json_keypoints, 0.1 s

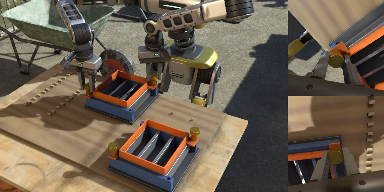R 498 -154 107, 0 0 -100, 8 -100 0, 29. L 327 28 106, 0 -1 -100, 61 -79 0, 29. Base. Camera 1321 525 781, -72 -39 -57, -47 88 -1
{"right": {"points": [498.2, -154.5, 226.6, 496.6, -129.7, 106.7, 500.3, -178.2, 106.5]}, "left": {"points": [326.9, 29.3, 225.9, 341.5, 9.1, 106.0, 311.7, 47.7, 105.8]}, "base": [0.0, 0.0, 0.000]}

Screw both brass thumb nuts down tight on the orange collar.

{"right": {"points": [497.9, -154.4, 226.3, 502.0, -144.7, 106.4, 494.7, -163.3, 106.3]}, "left": {"points": [327.3, 29.0, 226.1, 328.7, 18.6, 106.1, 324.5, 38.1, 106.0]}}
